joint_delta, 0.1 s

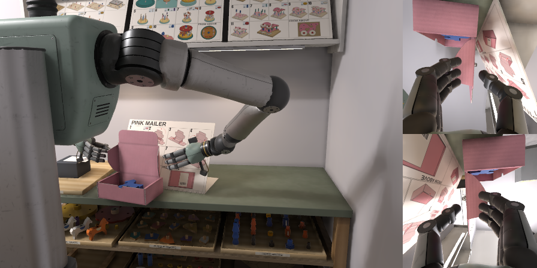R joints 63 59 -99 92 -11 40 -41, 528 -135 146, 11 93 -34, -99 12 0, 32, tips 0 -26 145, 23 24 146, 0 24 147, -23 24 147. L joints 71 47 -103 66 -29 64 -56, 567 173 145, -11 -93 -34, 99 -12 0, 32, tips 0 26 145, 23 -24 147, 0 -24 147, -23 -24 147. Torso joints 859. Base. Camera -631 -543 508, 95 23 -21, 24 -97 -2

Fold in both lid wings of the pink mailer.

R500499500499500499501501t500500500i500499500m500501500r500499500 L500497499495500503500499t500500500i500500500m500499500r500500500 B500500500
